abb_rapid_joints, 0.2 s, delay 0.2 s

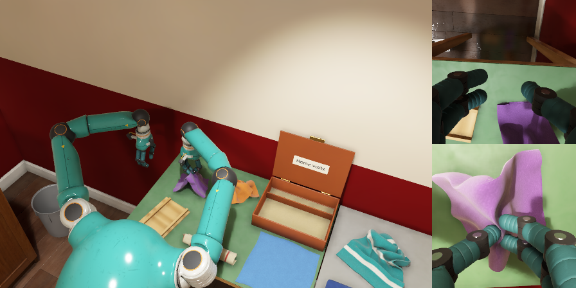R joints 136 26 -86 55 106 -90 -31, 596 61 90, 0 2 -100, 0 100 2, 0, tips 0 -12 145, 12 3 146, -12 3 147. L joints 148 78 -102 101 -66 87 49, 524 236 146, 1 0 -100, 100 0 1, 34, tips 0 26 146, 12 -24 147, -12 -25 147. Torso joints 297. Base. Camera -461 -559 1336, 68 32 -66, 43 -90 0
T_ROB_R: MoveAbsJ [135.7,25.8,-85.7,55.4,106.2,-89.7,-31.5], vmax, fine, tool0;
T_ROB_R: g_MoveTo 0.0;
T_ROB_R: Set_thumb [0.0,-11.7,145.1];
T_ROB_R: Set_index [11.5,3.0,146.1];
T_ROB_R: Set_middle [-11.5,2.9,146.8];
T_ROB_L: MoveAbsJ [148.1,78.5,-101.9,100.9,-66.3,87.2,49.2], vmax, fine, tool0;
T_ROB_L: g_MoveTo 33.6;
T_ROB_L: Set_thumb [0.0,26.1,145.5];
T_ROB_L: Set_index [11.5,-24.3,146.9];
T_ROB_L: Set_middle [-11.5,-24.8,146.7];
Set_torso [297.4];
Set_base [0.0,0.0,0.0];

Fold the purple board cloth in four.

T_ROB_R: MoveAbsJ [139.0,34.3,-81.4,65.0,109.3,-91.9,-28.1], vmax, fine, tool0;
T_ROB_R: Set_thumb [0.0,5.1,136.6];
T_ROB_R: Set_index [11.5,-9.0,139.9];
T_ROB_R: Set_middle [-11.5,-11.5,139.4];
T_ROB_L: MoveAbsJ [148.0,78.5,-101.9,101.0,-66.4,87.1,49.3], vmax, fine, tool0;
T_ROB_L: g_MoveTo 33.7;
T_ROB_L: Set_thumb [0.0,26.3,145.4];
T_ROB_L: Set_index [11.5,-24.7,146.6];
T_ROB_L: Set_middle [-11.5,-25.6,146.7];
Set_base [-0.1,-0.1,0.0];
